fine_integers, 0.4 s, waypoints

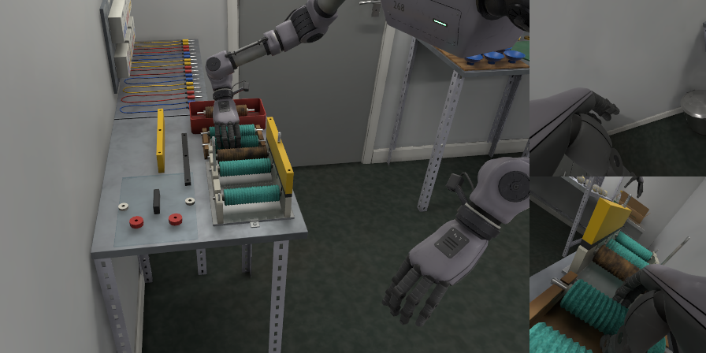R 293 -470 31, -3 15 -99, 32 94 14, 45, tips 15 17 125, 23 76 126, 5 77 125, -13 77 121, -34 77 109. L 355 387 235, 0 0 -100, -100 0 0, 96, tips 15 12 123, 26 -105 124, 5 -106 125, -16 -106 122, -40 -102 103. Base. Camera 840 729 836, -39 -71 -58, -88 47 2
29308,-46991,3120,-4934,-30389,-2290,4458,1517,1695,12456,2313,7626,12559,500,7681,12527,-1343,7666,12143,-3434,7694,10936,35530,38713,23522,22203,-22218,6,9600,1503,1196,12309,2592,-10541,12444,500,-10618,12530,-1612,-10632,12169,-3972,-10202,10319,0,0,0

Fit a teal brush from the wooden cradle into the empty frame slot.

29302,-47003,3134,-4935,-30388,-2285,2656,1518,2200,12456,2297,7270,12521,500,7181,12527,-1344,7166,12143,-3291,7040,10937,35529,38716,23526,22205,-22218,3,9600,1503,1195,12310,2592,-10541,12444,500,-10617,12530,-1611,-10632,12168,-3972,-10201,10319,10,-19,-1
